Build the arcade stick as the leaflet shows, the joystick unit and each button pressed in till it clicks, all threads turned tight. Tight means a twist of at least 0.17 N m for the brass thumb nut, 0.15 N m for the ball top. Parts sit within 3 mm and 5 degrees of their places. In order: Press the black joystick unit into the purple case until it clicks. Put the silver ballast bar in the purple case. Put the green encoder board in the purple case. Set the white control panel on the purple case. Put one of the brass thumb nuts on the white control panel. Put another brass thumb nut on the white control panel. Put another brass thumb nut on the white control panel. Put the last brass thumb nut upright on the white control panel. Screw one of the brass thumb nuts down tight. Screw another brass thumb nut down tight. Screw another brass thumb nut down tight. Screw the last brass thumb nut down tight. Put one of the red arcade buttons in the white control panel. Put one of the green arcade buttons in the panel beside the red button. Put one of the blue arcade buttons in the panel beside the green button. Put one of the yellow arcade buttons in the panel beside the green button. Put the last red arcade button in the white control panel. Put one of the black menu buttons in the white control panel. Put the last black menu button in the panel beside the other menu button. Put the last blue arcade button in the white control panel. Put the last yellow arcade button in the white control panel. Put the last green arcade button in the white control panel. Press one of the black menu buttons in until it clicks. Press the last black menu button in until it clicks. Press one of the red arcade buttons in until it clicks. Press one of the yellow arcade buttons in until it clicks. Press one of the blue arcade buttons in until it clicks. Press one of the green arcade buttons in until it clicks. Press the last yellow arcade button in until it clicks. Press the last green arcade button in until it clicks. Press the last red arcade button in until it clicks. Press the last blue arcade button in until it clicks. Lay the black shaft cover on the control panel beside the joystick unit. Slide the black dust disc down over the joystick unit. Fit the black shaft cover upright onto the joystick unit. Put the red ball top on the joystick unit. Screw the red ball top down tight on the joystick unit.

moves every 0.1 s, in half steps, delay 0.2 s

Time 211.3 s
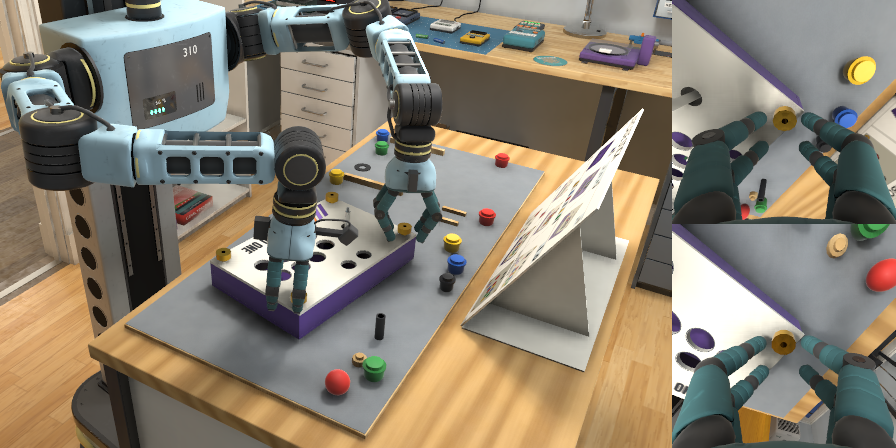C531 R484648448492600499519500402035t518474631i519526631m481525631r481475631e412591449 L533648495501600492598500519035t518525631i519474631m481475631r481525631e516581574

R513498489500360500500 L512498517500362500500
R514500491500368500500t500505500i500495500m500495500r500506500 L509498518500368500500t500495500i500505500m500506500r500494500
R511500494500406500500t500511500i500489500m500489500r500511500 L505498515500406500500t500489500i500511500m500511500r500489500
R506500498500450500500t500507500i500494500m500494500r500506500 L502498510500448500500
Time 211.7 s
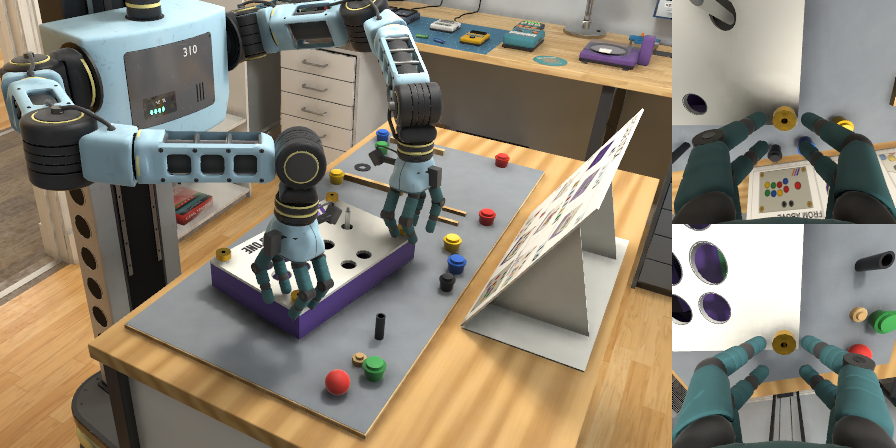C531 R487648445496600493588500452035t518474631i519525631m481525631r481475631e412591449 L536648497507600496549500587035t518525631i519474631m481475631r481525631e515578573

Rt500508498i500486496m500487496r500514496 Lt500493498i500512497m500513496r500487496
R499498503498494501500t500519491i500471485m500472485r500529485 Lt501483492i500527487m500527486r500473486
Rt500530483i500457471m500459472r500541471 Lt501472483i500542471m500538472r500462472
Rt500530482i500457468m500465473r500535472 Lt500470482i500543468m500534473r500466473
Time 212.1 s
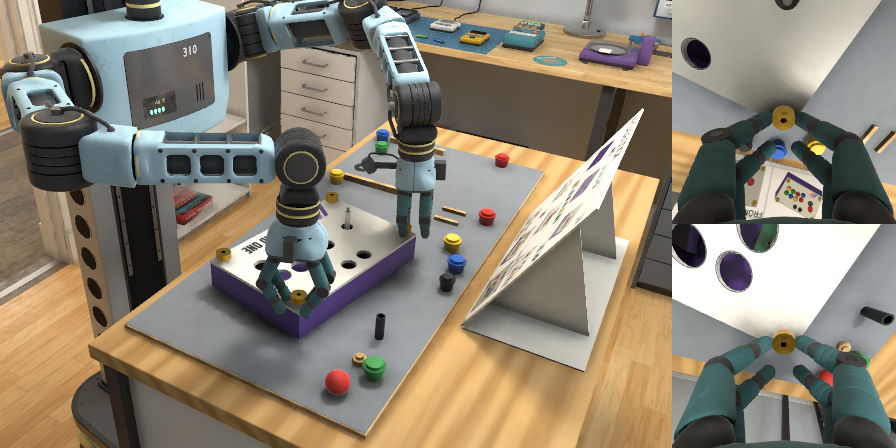C531 R488648444498600492598500482020t518482631i519518631m481515629r481486630e412592449 L537648499508600498519500598020t518518631i519482631m481487630r481513630e515578573

Rt500531482i500456468m500469476r500531476 Lt500470482i500544467m500531475r500469475
Rm500470477r500530476 Lt500470483i500544468r500469476
Rt501530483
hold
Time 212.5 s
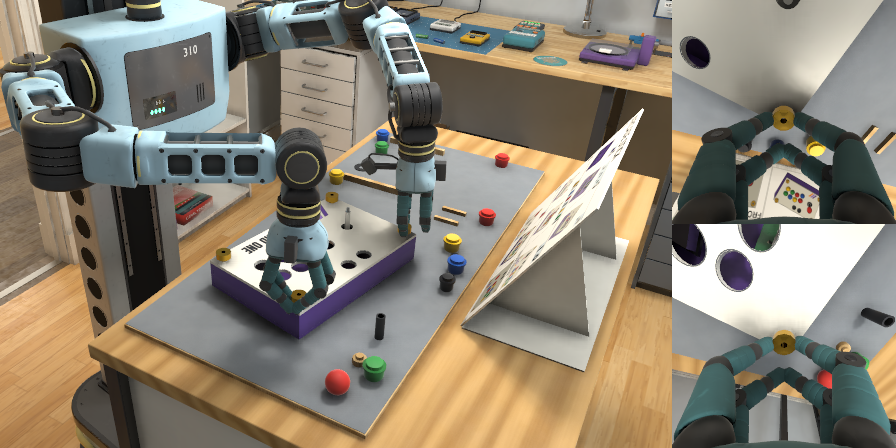C531 R488648444498600491598500483016t518484629i519517630m481505625r481495626e412592449 L537648499508600498519500598016t519516629i519483630m481495626r481505626e515578573

R499494503
hold
hold
R491494505501550497500e503496501 L494498496500548500500
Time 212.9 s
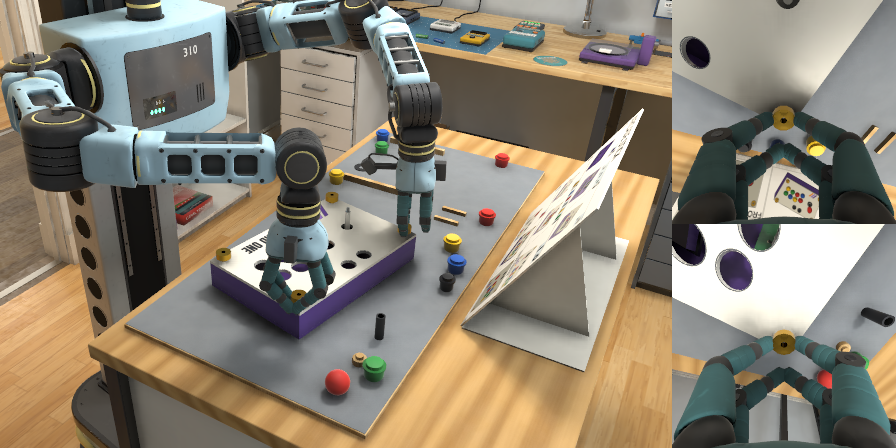C531 R488648444498600491598500483016t519484629i519516630m481505626r481495626e412591449 L537648499508600498519500598016t519516629i519483630m481495626r481504626e515578573

R484494510501598497500e503496501 L491498488500596500500
R481494513500630500500e506492504 L486498486500628500500
R483494517500638500500 L483498487500638500500
R486494520500642500500 L480498490500640500500
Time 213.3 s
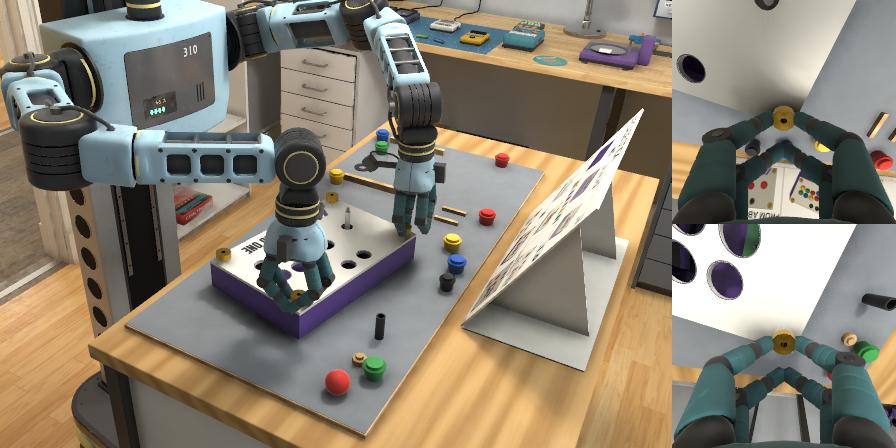C531 R486648445496600492586500449016t519484629i519516630m481505626r481495626e412591448 L537648497507600496552500585016t519516629i519483630m481495626r481504626e515579573

R491494522502642499500 L476498494500640500500
R495496523501642497500 L476498498498640501500
R500494523499642498500 L476498504498640501500e502510499
R504494522500642500500 L476498509500640500500e501510496
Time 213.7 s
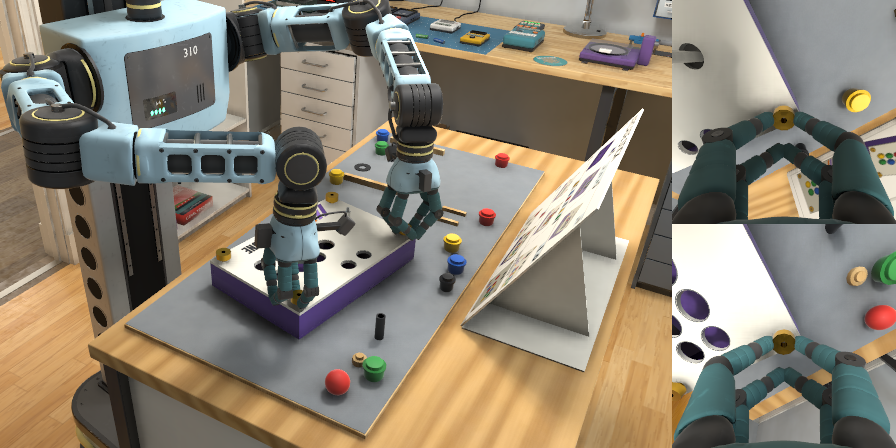C531 R484648448491600498516500401016t519484629i519516630m481505626r481495626e412591449 L533648495501600492599500516016t519516629i519484630m481495626r481504626e516583574

R507494521500642500500 L477498513499640498500
R512496517499640498500 L481498518500640500500t499471483i501544467
R514496514499640498500 L484498521500640500500i501544467
R516494509499642498500 L489498523500640500500i501544467
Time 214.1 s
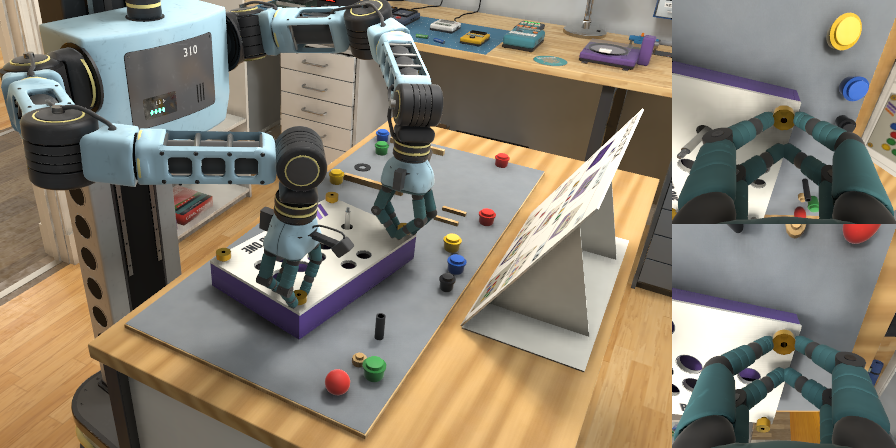C531 R485648452493600505435499424016t519484629i519516630m481505626r481495626e412591449 L530648496495600494576500435016t519516629i519484630m481495626r481504626e517584575

R519494506499642498500 L492498524500640500500i501543467
R519494500499642498500 L496498525500640500500i501544467
R518494496499640498500 L500498523500638500500i501543467
R516494492499640498500e505490502 L506498521500638500500i501544467
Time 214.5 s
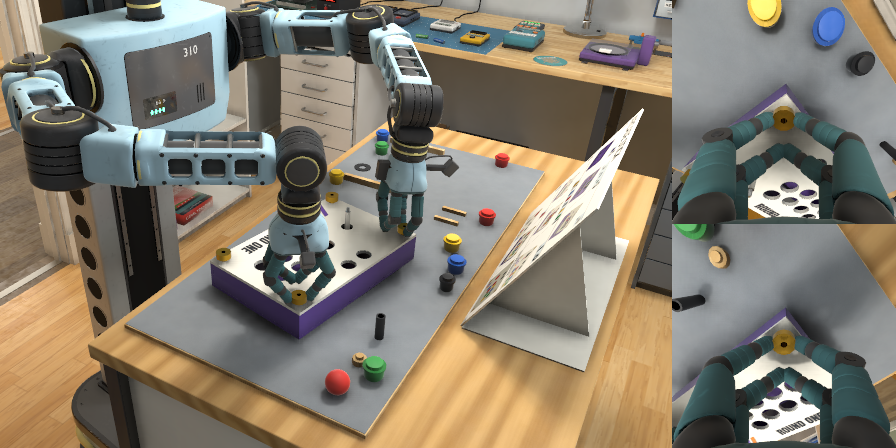C531 R489648453500600508400500502016t519484629i519516630m481505626r481495626e412591449 L528648499492600500498500400016t519516629i519484630m481495626r481504626e517586575

R513494489499640498500e505488502 L509498520500638500500i501544467
R510494486500640500500e503490503 L512498517500640500500i502544467
R507494483500640500500t499530483i501456467e503492503 L515498514500640500500i502544467
R502496482498640501500e506490504 L518498508500638500500t500471484i502544467
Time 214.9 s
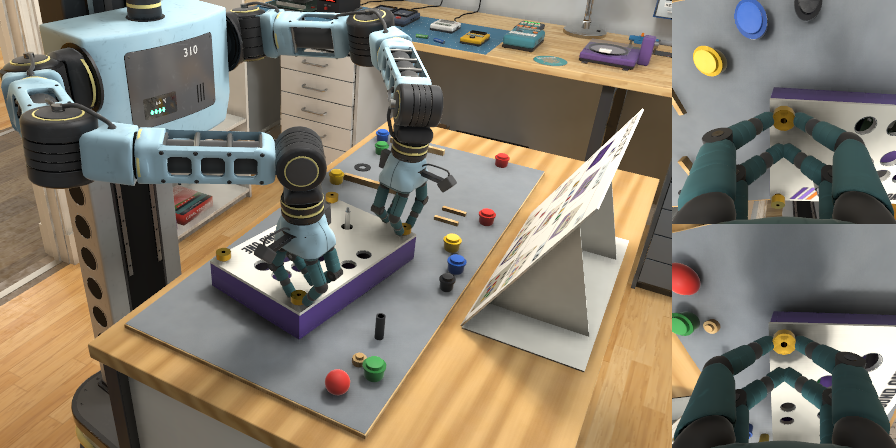C531 R493648452507600505437500578016t519484629i519516630m481505626r481495626e412590449 L530648503495600507422500437016t519516629i519484630m481495626r481504626e517587575

R498496482498640501500 L518498504500638500500i502544467
R494494483500640500500i501456467 L517498500500638500500i502544467
R489494483500640500500 L518498496498640501500i502544467
R485494486500640500500 L514498491498640501500i502544467
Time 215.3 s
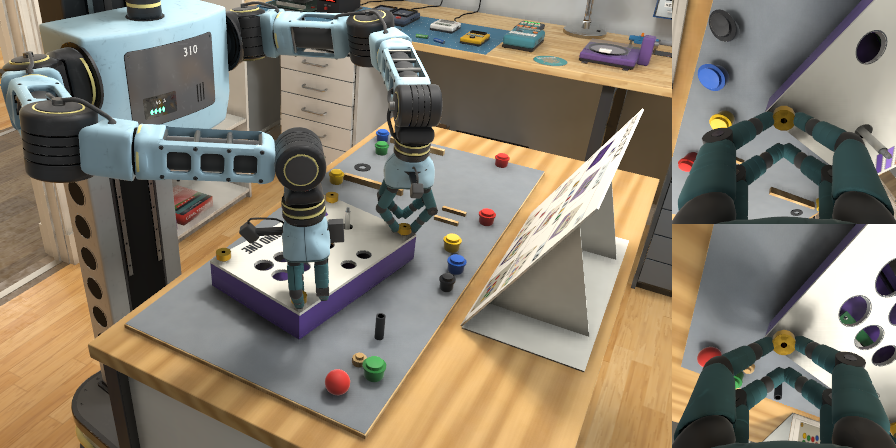C531 R493649448508600498519500598016t518484629i519516630m481505626r481495626e412588449 L533648504502600509402500518016t519516629i519484630m481495626r481504626e517588575

R483494489498632501500t501523489i501464478m500476484r500524483 L511498490500632500500t500477489i502536478m500525483r500476483e497496497
R487494494498594501500t500508497i500486495m500491495r500509495 L505498492500594500500t500492497i501514495m500509495r500491495e497500492
R491494499500552500500t500499500i500501500m500501500r500499500 L503498497500550500500t500501500i500499500m500499500r500501500e497500492
R496496501500520500500t500497500i500503500m500503500r500497500 L500498500500520500500t500503500i500497500m500497500r500503500
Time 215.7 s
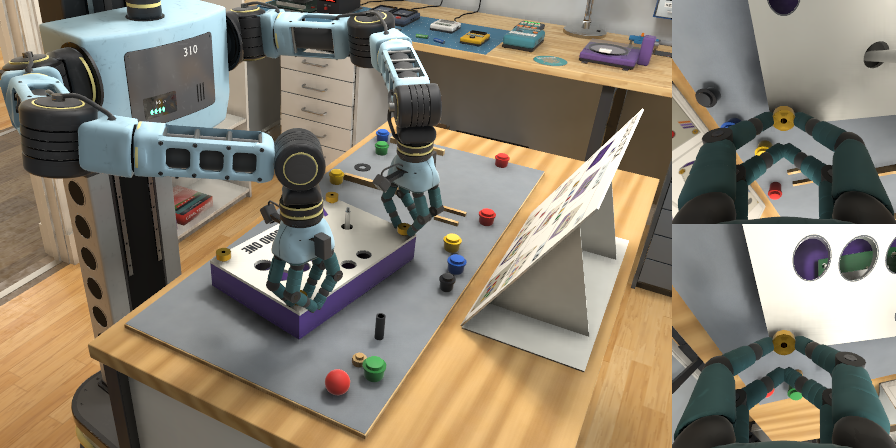C531 R491649445504600493586500551016t518484629i519516630m481505626r481495626e412587449 L536648502507600504448500585016t519516629i519483630m481495626r481504626e517587575

Rt500496500i500505500m500505500r500495500 Lt500505500i500495500m500496500r500505500
Rt500492501i500507500m500512503r500487503 Lt500508501i500493500m500488503r500513503
Rt501492501m500514504r500486504 Li500493500m500486504r500515504
Rt501496501m500513504r500487504 Lt500504501i500496500m500486504r500514504
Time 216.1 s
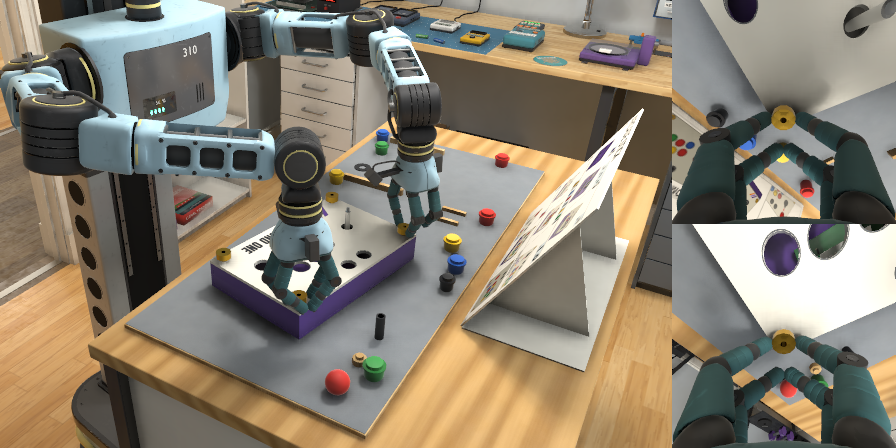C531 R491648445503600492593500538024t518480630i519520631m481509626r481491626e412587449 L537648501508600504461500592025t519520630i519479631m481491626r481508626e517587575

Rm500509502r500491502 Lr500509502
R496498501m500506501r500494501 Lm500494501r500505501
R499498504500474500500m500504501 L496498506500474500500
R507498508500428500500 L491498512500426500500r500502500
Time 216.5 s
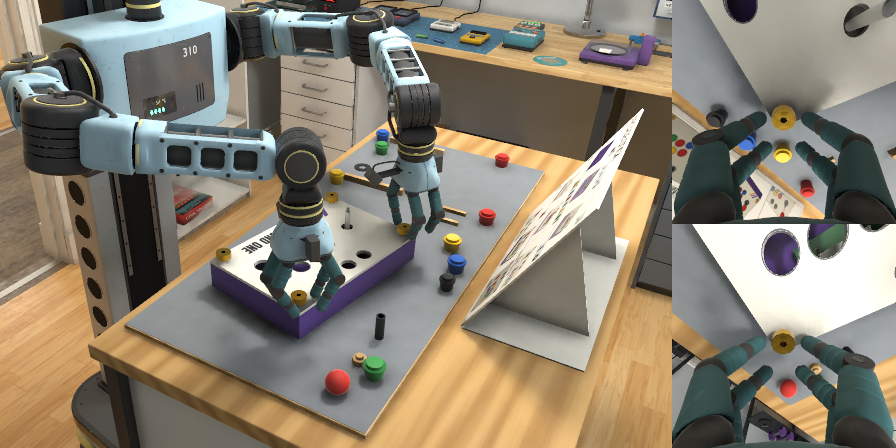C531 R491648445503600492593500538035t519474631i519525631m481522630r481477630e412587449 L537648501508600504461500592035t519526631i519474631m481477631r481523630e517587575

R511498513500386500500 L486498516500386500500
R512498515500366500500e503506501 L484498514500368500500r500501500
R507498519500362500500e503502501 L481498511500362500500
R504498522500362500500 L479498507500362500500
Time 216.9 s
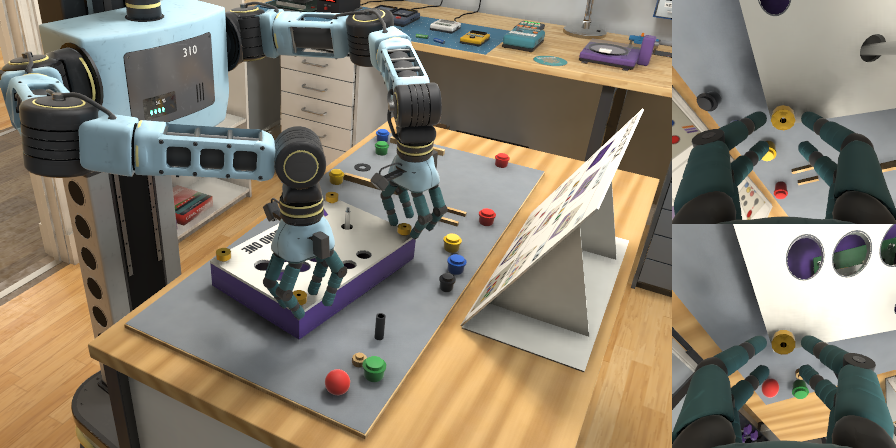C531 R492648446506600494565500576035t519474631i519526631m481525631r481475631e412588449 L535648503505600507423500564035t519526631i519474631m481475631r481525631e517587575

R500500523500360500500 L478498504500362500500
R495500523500360500500 L478498499500362500500
R492500520500360500500 L479500495500360500500
R487498517500360500500 L480500490500360500500
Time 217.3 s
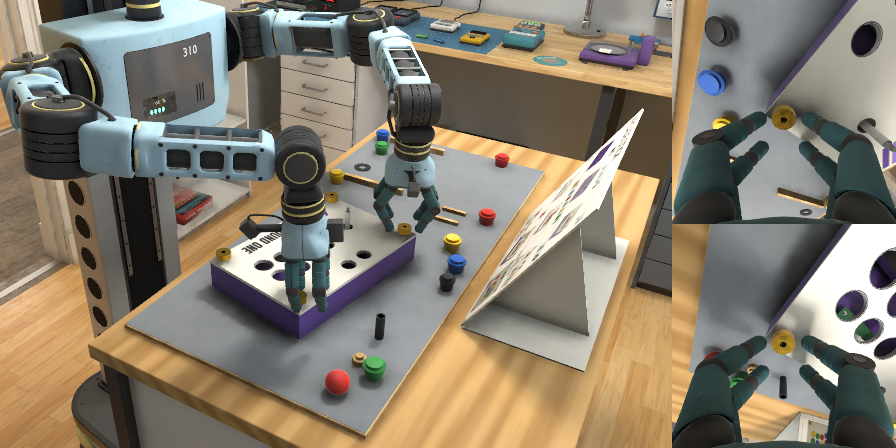C531 R493648450508600501484500599035t519474631i519526631m481525631r481475631e412589449 L532648504498600508401500483035t519526631i519474631m481475631r481525631e517587575

R484498514500360500500 L483500487500360500500e497492497
R481498513500360500500 L488498485500362500500e497492497
R478498510500360500500 L492496484500362500500
R476500504500360500500 L496498482500362500500
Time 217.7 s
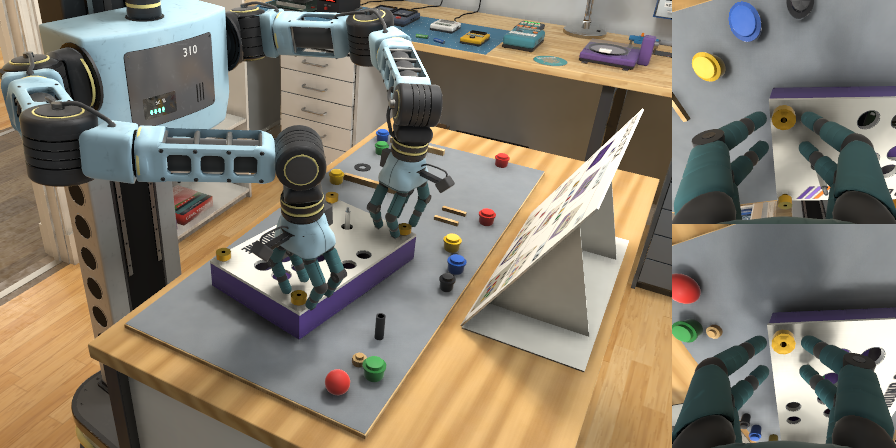C531 R491648453504600507414500550035t519475631i519526631m481525631r481475631e412590449 L529648502493600504450500413035t519526631i519474631m481475631r481525631e517586575

R478500499500360500500 L500498481500360500500
R479498495500360500500 L504500482500360500500
R482498492500360500500 L509498484500360500500
R483500487500362500500 L512498487500362500500
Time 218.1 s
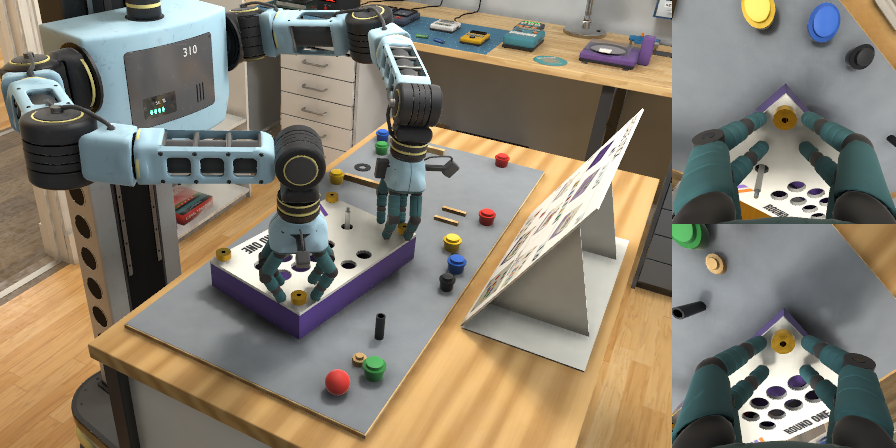C531 R487648453497600507406500466035t519475631i519526631m481525631r481475631e412591449 L528648498492600497534500406035t519526631i519474631m481475631r481525631e517585575

R486500484500362500500 L516498490500362500500
R489498483500360500500 L518498496500362500500e494482494
R496498482500360500500 L519500500500360500500
R500498481498360501500e508490504 L518498504500360500500
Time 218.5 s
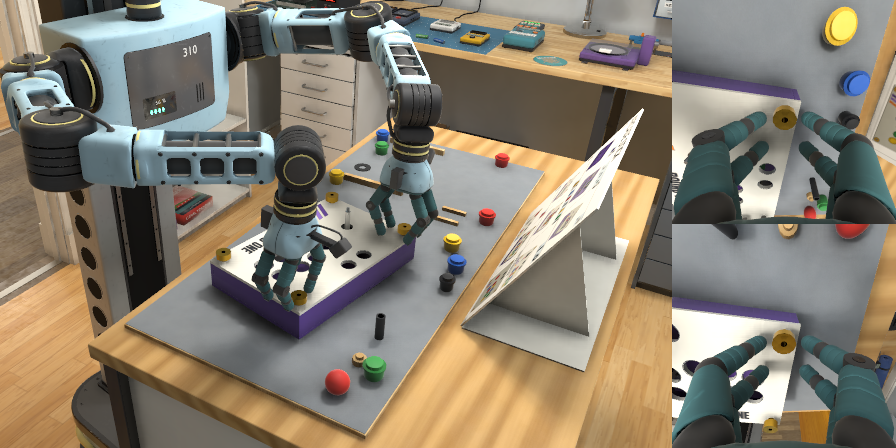C531 R485648450493600503466500406035t519475631i519526631m481525631r481475631e412592448 L531648495497600493594500465035t519526631i519474631m481475631r481525631e517583574

R504498482498360501500 L518498508500360500500
R507498485500360500500 L517498511500362500500
R512498487500360500500 L514498514500362500500
R515498488500362500500 L511498517499362498500
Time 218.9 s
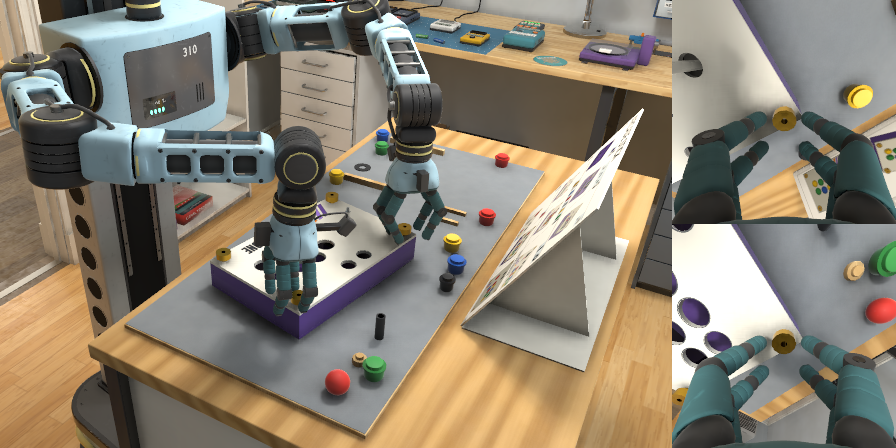C531 R485648447493600496551500414035t519475631i519526631m481525631r481475631e412590449 L535648496504600493587500550035t519526631i519474631m481475631r481525631e516580573

R512498493498386501500t500511500i500489500m500489500r500511500 L506498517499386498500t500489500i500511500m500511500r500489500
R508498497498428501500 L502498512500428500500
R503500501500466500500t500503499i500496499m500495499r500504499 L500498506500468500500t500492500i500508500m500508500r500493500
Rt500512495i500480492m500480492r500519492 L499498503500490500500t500494497i500511496m500511496r500489496
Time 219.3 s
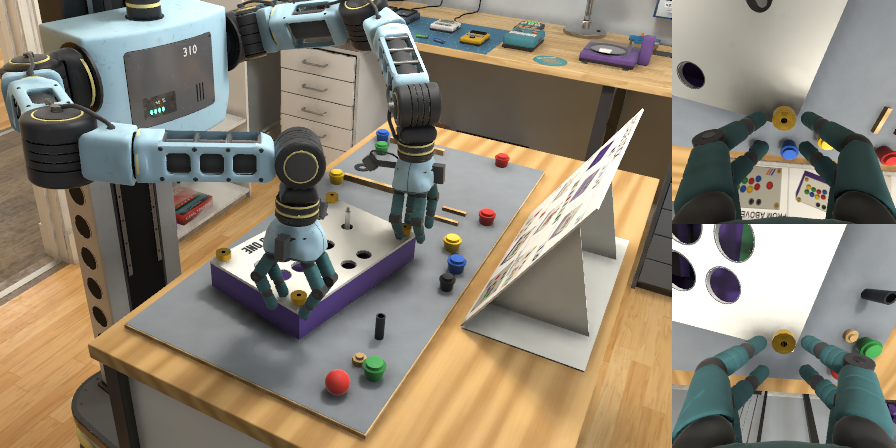C531 R488648444498600492597500475026t519479631i519522631m481522631r481479631e412591449 L537648498508600498527500596027t519521631i519478631m481478631r481521631e515578573

Rt500524487i500464479m500466479r500533480 Lt500482491i500529485m500526486r500474486
Rt500531482i500455468m500458469r500541470 Lt500471483i500542471m500539472r500461472
Ri500457469m500470476r500530477 Lt500470482i500542469m500533474r500467474
Rt500530483i500457468m500470476r500530477 Lt500469482i500543468m500531476r500470476
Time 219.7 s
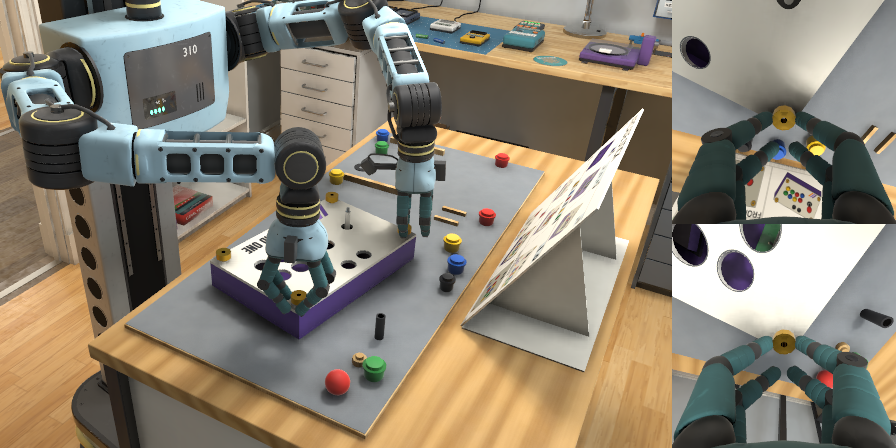C531 R488648444499600492599500483017t519483630i519517630m481505626r481495625e412591449 L537648498508600499519500598018t519517630i519483630m481494626r481506626e515578573

R494496502500526500500 L496496499500526500500
R488496507500572500500 L493496492500572500500r500470477
R484496510500612500500 L489496487500614500500
R481496513500632500500 L484496486500634500500
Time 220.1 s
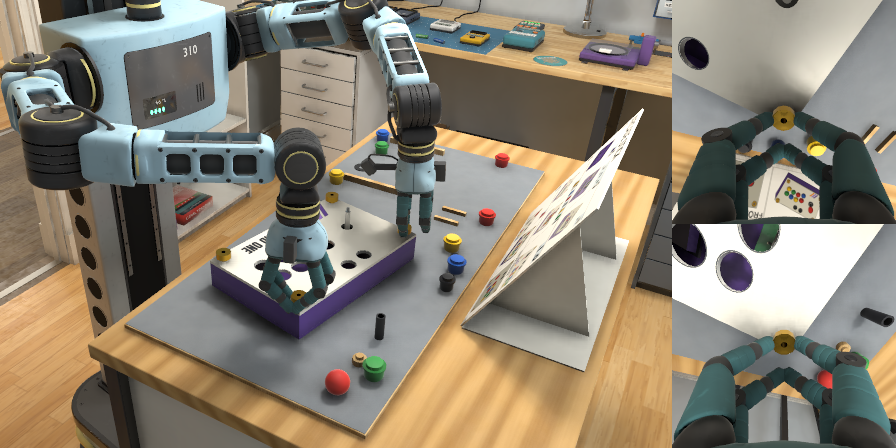C531 R488648444498600492597500474016t519484629i519517630m481505626r481495625e412591448 L537648498508600498528500596016t519516629i519483630m481495626r481505625e515578573

R485496516500636500500 L481496490500640500500
R488496519500638500500 L478496493500640500500
R491496522500638500500 L475498496500642500500
R495498523500638500500e503500503 L475496501500642500500
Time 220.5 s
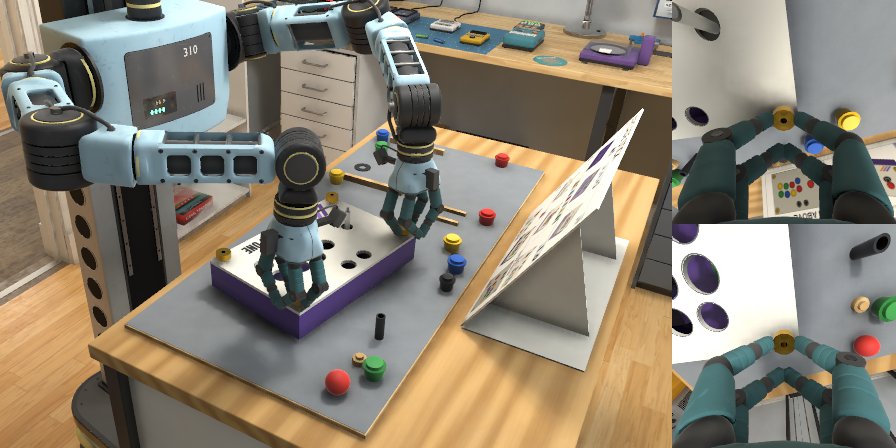C531 R485648447493600496549500413016t519484629i519516630m481505626r481495625e412591448 L535648495504600493589500545016t519516629i519483630m481495626r481505626e516582574

R499496522500638500500e503494503 L475496507500642500500
R504496522500638500500 L476496511500640500500
R509496518500640500500 L480496516500640500500
R512496517499638498500 L483498519500640500500e499508496
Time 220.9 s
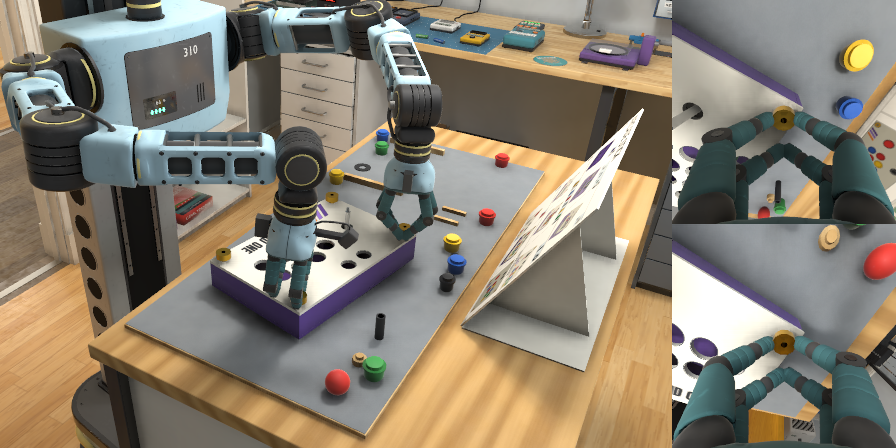C531 R485648450492600503465500406016t519484629i519517630m481505626r481495625e412591449 L531648495497600492591500459016t519516629i519484630m481495626r481505626e517584575

R513496512499638498500 L487496522500642500500
R516496509499638498500 L492496524500642500500
R517496505499638498500 L496496525500642500500
R517496500499638498500 L501496525499640498500
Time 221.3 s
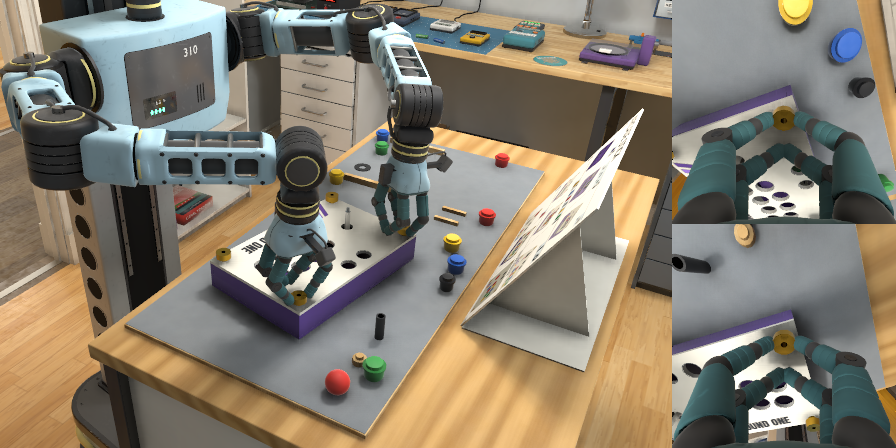C531 R487648453497600507406500466016t519484629i519516630m481505626r481495625e412591449 L528648498492600498527500404016t519516629i519484630m481495626r481505626e517586575

R516496496500638500500 L504496524499640498500
R514496493500638500500 L509496520499640498500
R513496489500638500500e501488504 L512496517500642500500
R510496486499638498500 L516496514500642500500
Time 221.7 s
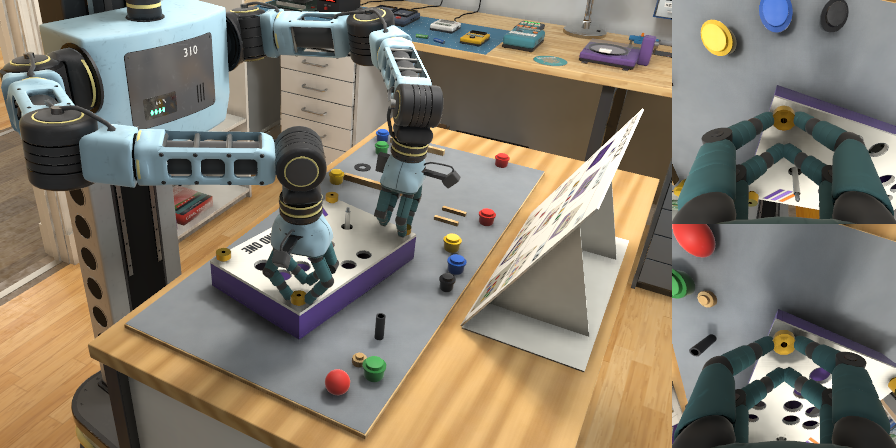C531 R491648453504600507413500549016t519484629i519516630m481505626r481495625e412591449 L529648502493600505442500418016t519516629i519484630m481495626r481505626e517587575

R505496483499638498500 L519496510500642500500e497498497
R502496482500638500500 L519496506499640498500e499498496
R499496485500616500500 L516496503499616498500e499498496
R497496492498574501500 L509496501500572500500
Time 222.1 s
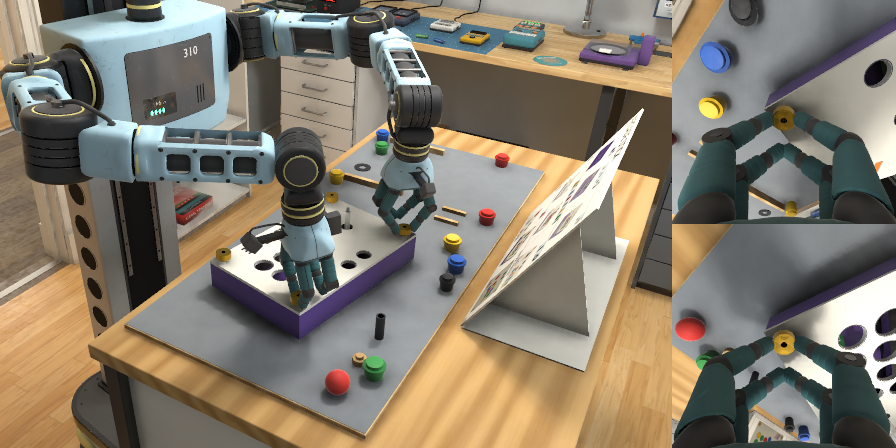C531 R493648450508600502480500598016t518484629i519516630m481505626r481495625e412588449 L532648504499600509400500493016t519516629i519483630m481495626r481505626e517587575

R497496499498534501500 L503496501500534500500
hold
hold
hold
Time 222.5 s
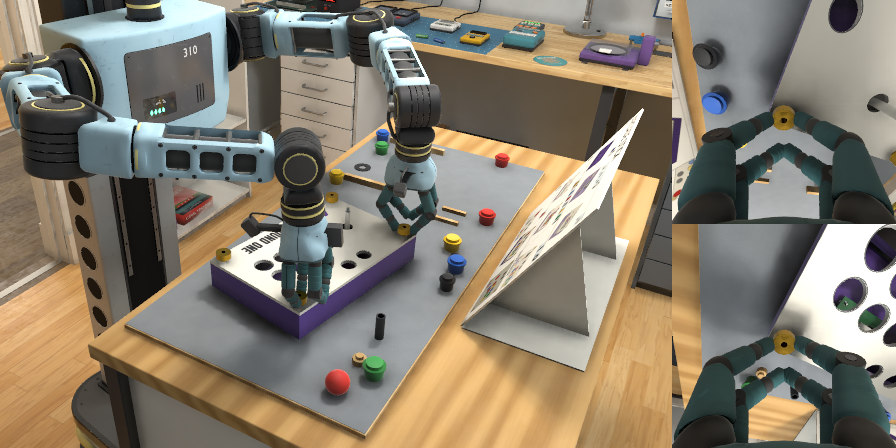C531 R493648448508600498523500597016t518484629i519516630m481505626r481495625e412588449 L534648503503600508407500536016t519516629i519483630m481495626r481505626e517587575

L503496501498530501500t499470483i501544467r500470476
Rt501529484i500457467 L506496500498558501500
L506496498498554501500
L503496501500532500500
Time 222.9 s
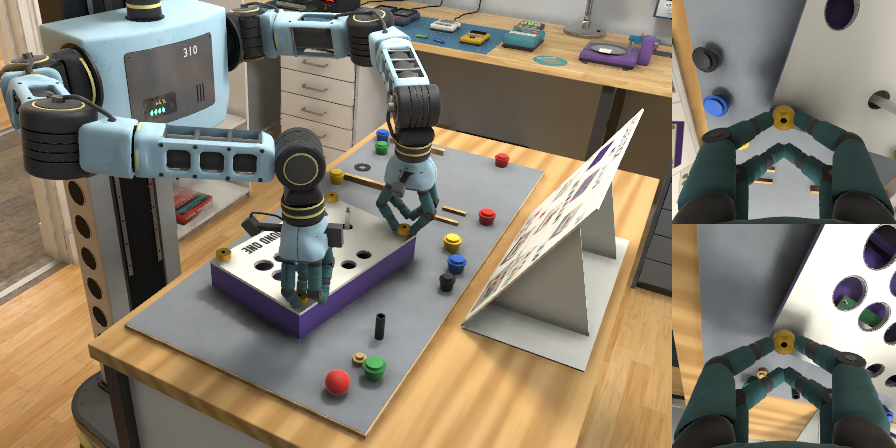C531 R493648448508600498523500597016t518484629i519516630m481505626r481495625e412588449 L535648503504600508411500545016t519516629i519484630m481495626r481505626e517587575

hold
hold
hold
Lt500477489i501536478m500524483r500476483
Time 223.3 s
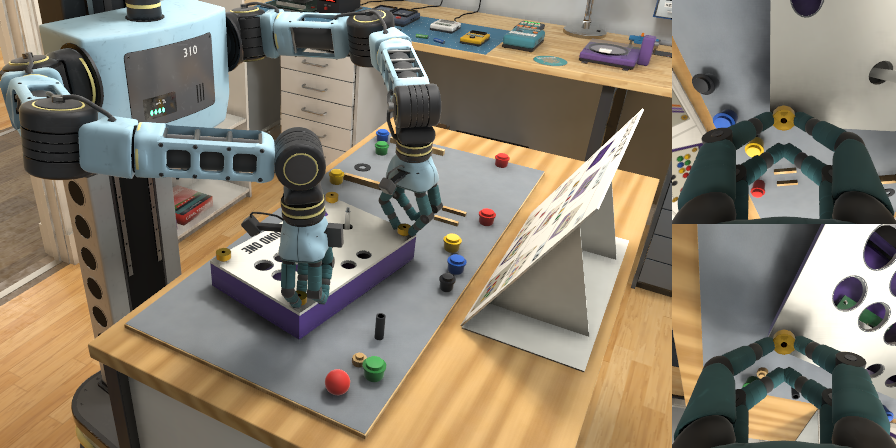C531 R493648448508600498523500597016t518484629i519516630m481505626r481495625e412588449 L535648503506600507422500562016t519516629i519484630m481495626r481505626e517588575

Lt500492497i500514495m500509495r500491495
Lt500501500i500499500m500499500r500501500
Lt500503500i500497500m500497500r500503500
Lt500505500i500495500m500495500r500505500
Lt500508501i500493500m500487503r500513503
Li500493500m500485504r500514504
Ri499457467 Lt500504501i500496501m500486504r500513504
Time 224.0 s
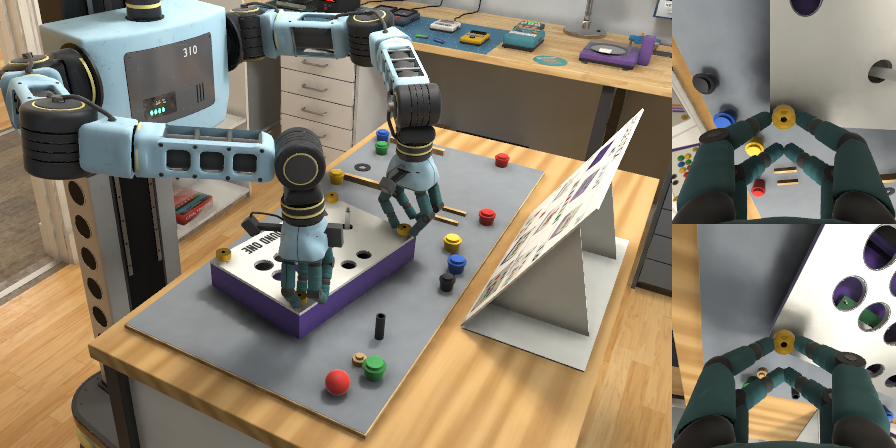C531 R493648448508600498523500597016t518484629i519516630m481505626r481495625e412588449 L535648503506600507421500562025t519520630i519479630m481491627r481509626e517587575

Ri499457467 Lr500509502
Ri499457467 Lm500495501r500506501
Ri499457467
Ri499457467 Lm500498500r500502501
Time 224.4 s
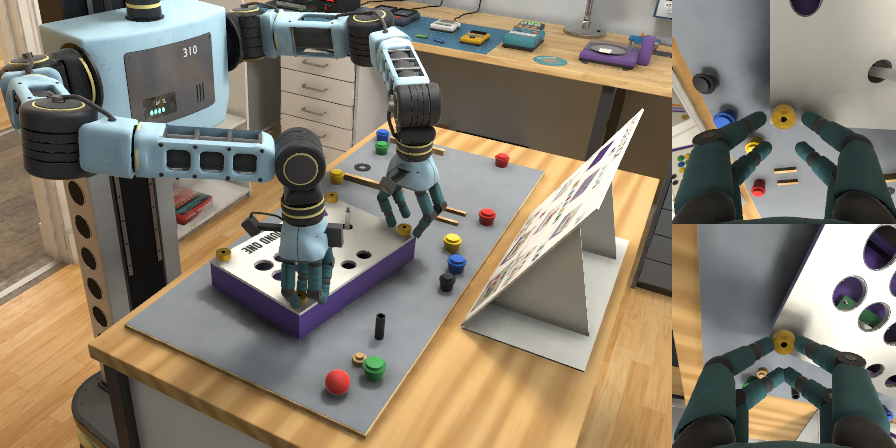C531 R493648448508600498522500597016t518484629i519516630m481505626r481495625e412588449 L535648503506600507421500562036t519526631i519474631m481477631r481523630e517587575

Ri499457467
Ri498456466
Ri498456466
Ri498456466
Ri498457466 L497498503500494500500
Ri498457466 L493498505500460500500
Ri498457466 L488498507500422500500
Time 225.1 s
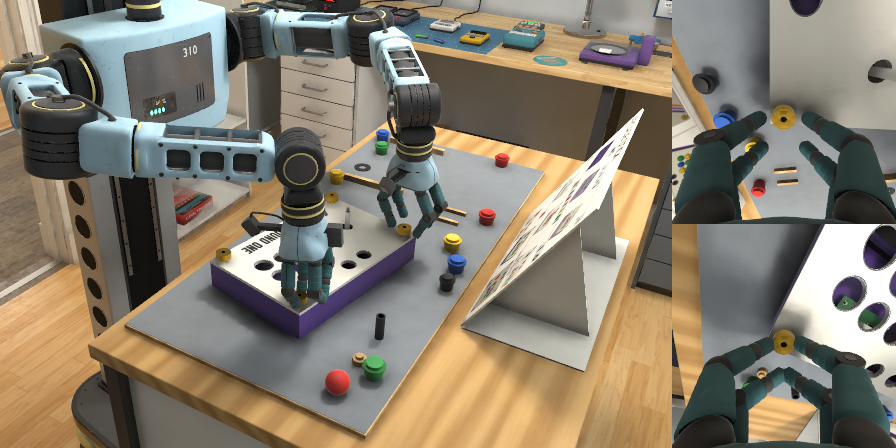C531 R493648448508600498522500597016t518484629i519516630m481505626r481495625e412588449 L535648503505600507421500562035t519526631i519474631m481475631r481525631e517587575

Ri498457466 L484498508500398500500
Ri498457466 L481500507500390500500
Ri498457466 L481500505500388500500
Ri498457466 L482498502500392500500t499494500i500507500m500505500r500494500
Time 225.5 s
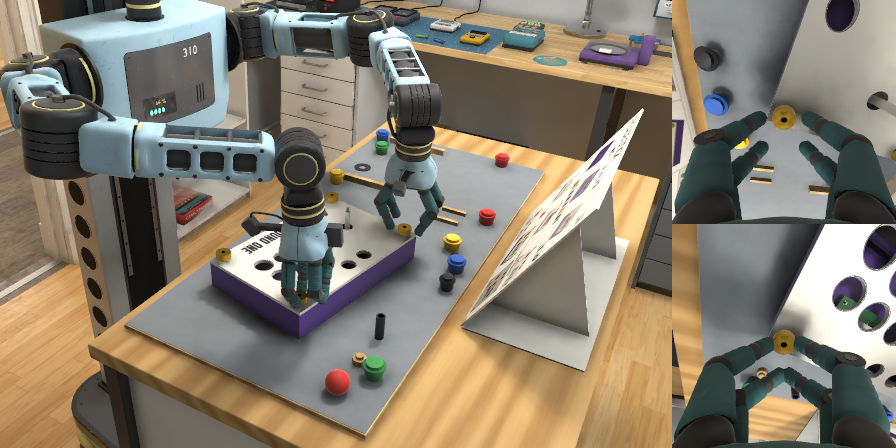C531 R493648448508600498523500597016t518484629i519516630m481505626r481495625e412588449 L533648504502600508402500519035t519526631i519474631m481475631r481525631e517588575

Ri498457466 L487498500500422500500t499495500i500506499m500504500r500495499
Ri498457466 L492498501500458500500t500487496i500522493m500521494r500478493e497494497
Rt501529485i498457466 L496498501500484500500t500495500i500506500m500504500r500495500
Ri498457466 Lt500499501i500499501m500503501r500497501
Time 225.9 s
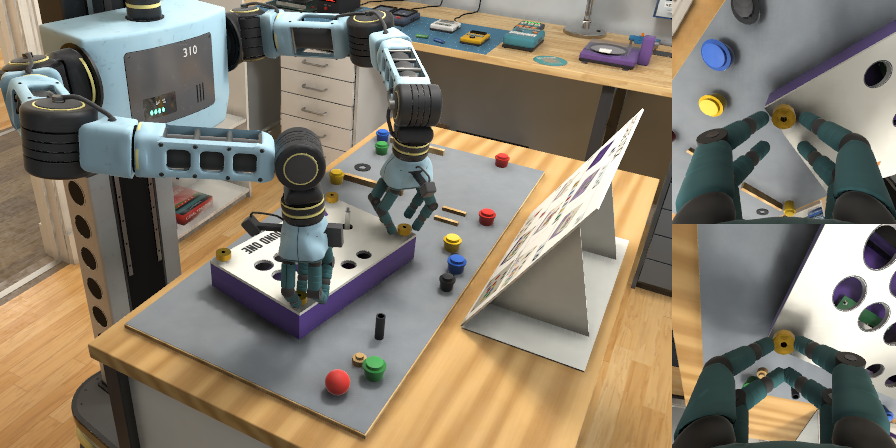C531 R493648448508600498523500597016t518484629i519516630m481505626r481495625e412588449 L531648504497600508408500462026t518521631i519479631m481478631r481521631e517587575

Ri498457466 Lt500501501i500500501m500498502r500503502
Ri497457466 Lt500488495i500521491m500517493r500483493
Rt502529484i497457466 Lt500476487i500538476m500535478r500466478
Ri497457466 Lt500469481i500545466m500540468r500460468
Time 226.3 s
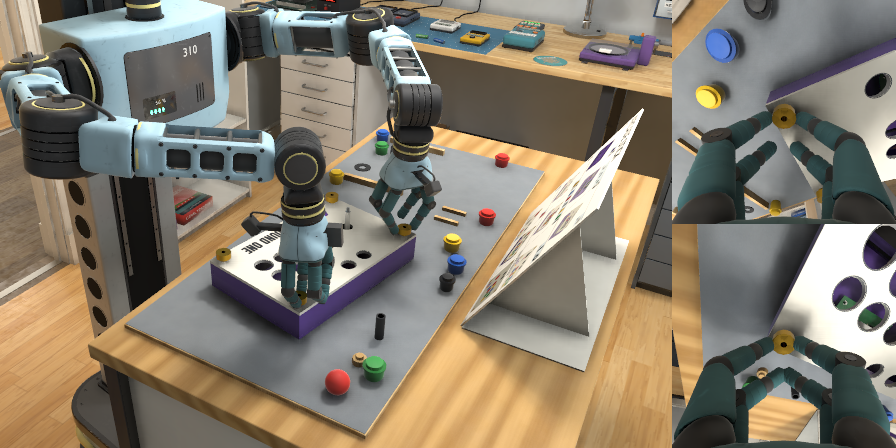C531 R493648448508600498523500597016t518484630i519516630m481505626r481495625e412588449 L531648504496600508409500458023t519520631i519481632m481484631r481515630e517587575

Ri497457466 L498498501t500471483i500543468m500531475r500469475
Ri497457466 L503498501497526499500t500470483i500544467m500532474r500468474
Ri497457466 L509496501497570499500m500532475
Ri497457466 L515496501498608501500t501471484
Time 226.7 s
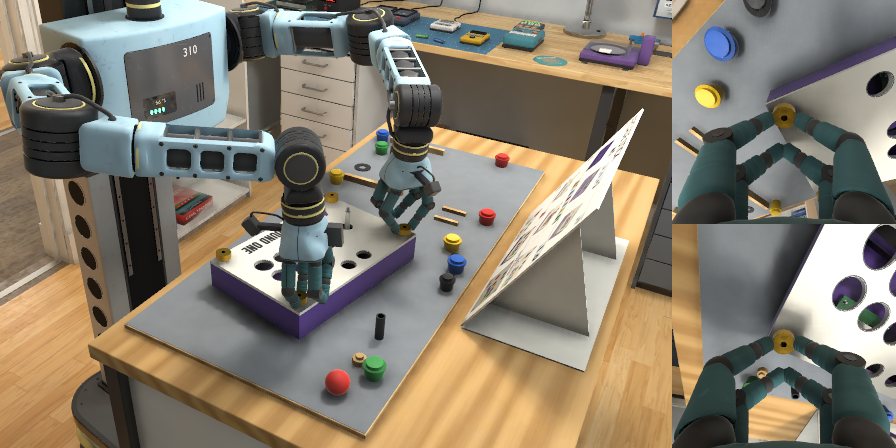C531 R493648448508600498522500597016t518484630i519516630m481505626r481495625e412588449 L531648504496600508409500459016t518516629i519484630m481495626r481504626e517587575

Ri497457466 L518496498500628500500
Ri497457466 L513496495500612500500
Ri497457466 L507496495500572500500
Ri497457466 L501496496498534501500
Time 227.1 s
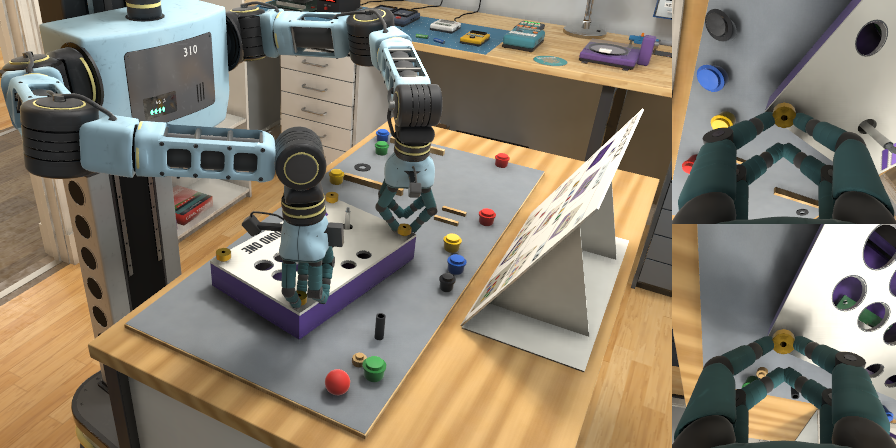C531 R493648448508600498522501597016t519484630i519516630m481505626r481495625e412588449 L534648504502600509402500521016t519516629i519484630m481495626r481504626e517587575

Ri497457466
Ri497457466
Ri497457466
Ri497457466
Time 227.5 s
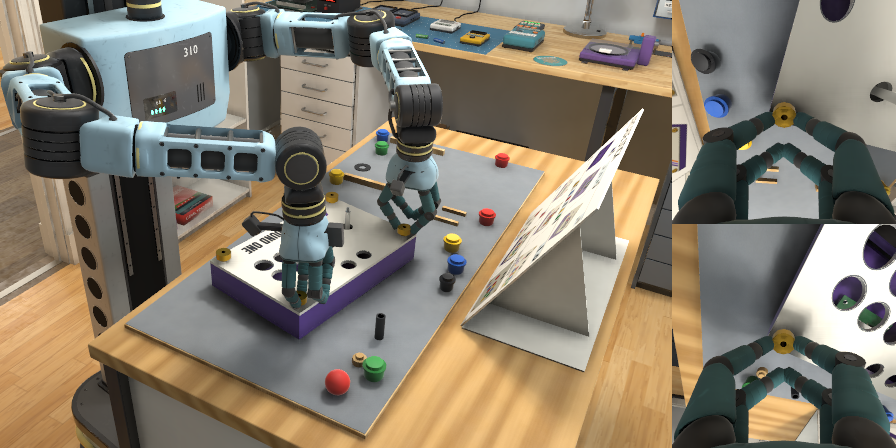C531 R493648448508600498522501597016t519484630i519516630m481505626r481495625e412588449 L535648504504600508409500542016t519516629i519484630m481495626r481504626e518588575

Ri497457466
Ri497457466 L498496494500526500500
Ri497457466 L503496490500570500500
Ri497457466 L506496487498608501500
Ri497457466 L505496483498626501500
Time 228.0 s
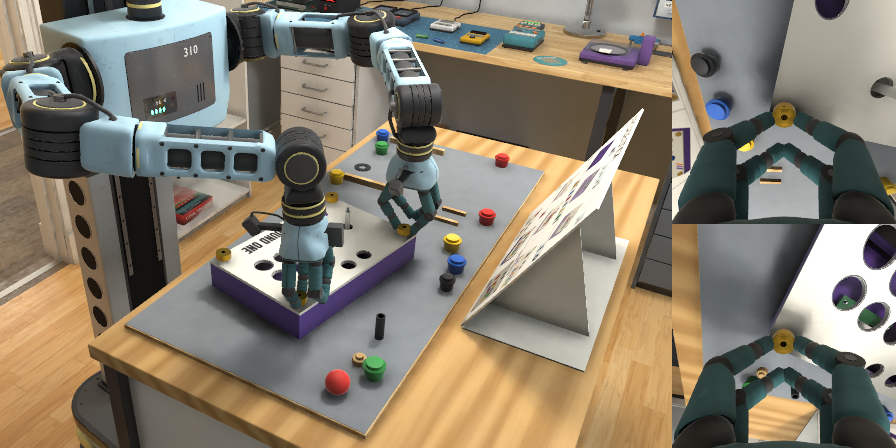C531 R493648448508600498522501597016t519484630i519516630m481505626r481495625e412588449 L536648504505600508417500556016t519516629i519484630m481495626r481504626e517588575

Ri497457466 L501496485498610501500
Ri497457466 L497496491500570500500
Ri497457466 L494496496500534500500
Ri497457466
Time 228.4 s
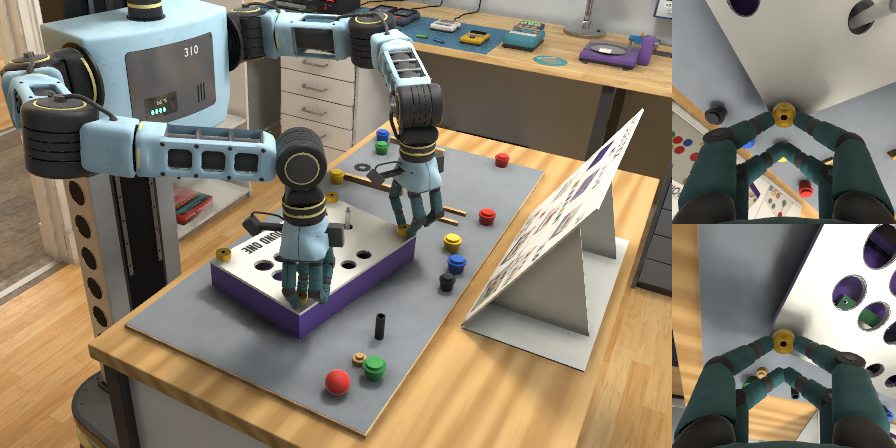C531 R493648448508600498522500597016t519484630i519516630m481505626r481495625e412588449 L538648501508600503468500595016t519516629i519484630m481495626r481504626e518588575

Ri497457466
Ri497457466
Ri497457466
Ri497457466
Ri497457466 Lt500485494i500526487m500518489r500482489
Ri497457466 Lt500501500i500501500m500501500r500501500
Ri497457466 Lt500502500i500498500m500498500r500502500
Ri497457466 Lt500504500i500496500m500496500r500504500
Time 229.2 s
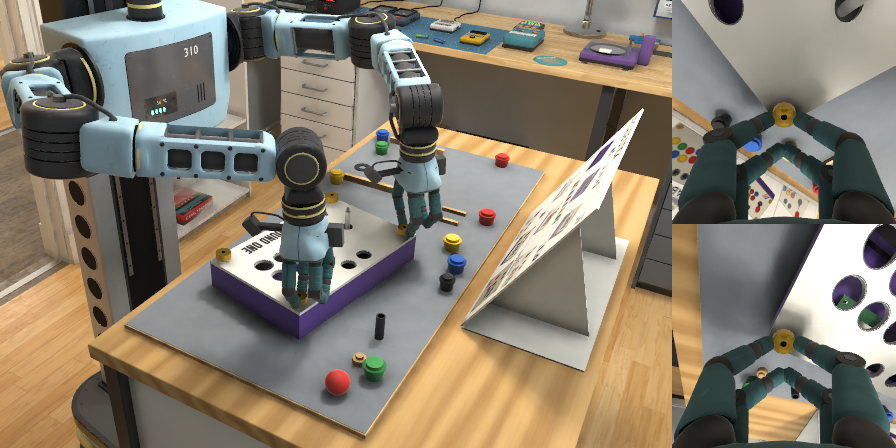C531 R493648448508600498522500597016t519484630i519516630m481505626r481495625e412588449 L538648501508600502472500596017t519516629i519484630m481495627r481505627e518588575

Ri497457466 Lt500507500i500494499m500488501r500511501
Ri497457466 Lt500509501i500493500m500486503r500514503
Ri497457466 Lt500506501i500495500m500486503r500514503
Ri497457466 Lt500501502m500490503r500510503
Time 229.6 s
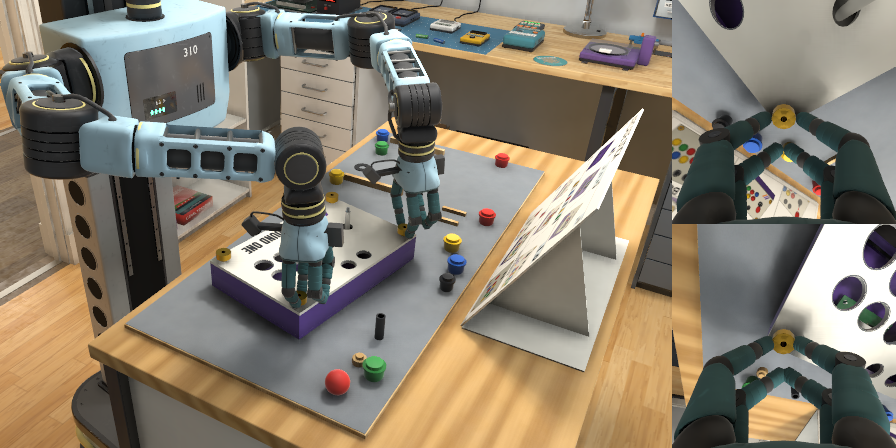C531 R493648448508600498522500597016t519484630i519516630m481505626r481495625e412588449 L537648501508600502473500596028t519522630i519478630m481488628r481512627e518588575

Ri497457466 Lt500499501r500507502
Ri497457466 Lm500496501
Ri497457466
Ri497457466
